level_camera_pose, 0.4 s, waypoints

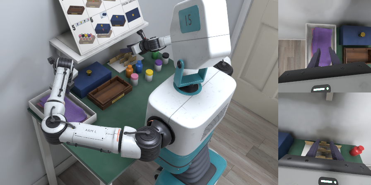R 6 1104 1474, -58 59 56, 69 0 72, 46. L -275 1053 1019, -16 95 28, 56 -15 82, 37. Base. Camera 1194, 5 70 71, 100 -8 0
R501776619442559556569500572046 L431763505484595528556485582037 B500500500

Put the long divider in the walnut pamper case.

R500777619442559556570500572046
